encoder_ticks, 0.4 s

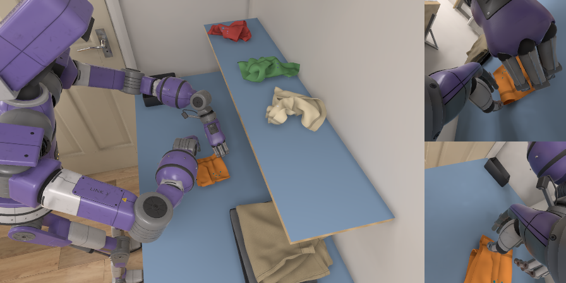R joints 87 26 -93 93 67 -36 -22, 470 57 815, 21 3 -98, 6 100 4, 30, tips 16 24 124, 21 69 125, 4 70 125, -13 70 122. L joints 72 27 -57 71 79 -55 -62, 573 61 815, 21 -1 -98, -10 99 -3, 30, tips 15 -24 124, 21 -69 125, 4 -69 126, -13 -70 122. Torso joints 452. Base. Camera 416 -625 1700, 13 64 -76, 97 -23 -3
3033,2349,990,3104,2809,1637,1797,30,16,24,124,21,69,125,4,70,125,-13,70,122,2870,2350,1394,2853,2946,1417,1339,30,15,-24,124,21,-69,125,4,-69,126,-13,-70,122,452,0,0,2048

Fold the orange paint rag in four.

3042,2339,978,3098,2808,1643,1808,30,15,24,124,21,70,126,4,70,125,-13,70,122,2867,2355,1398,2851,2955,1418,1327,30,15,-24,124,21,-69,125,4,-69,126,-13,-70,122,452,0,0,2048
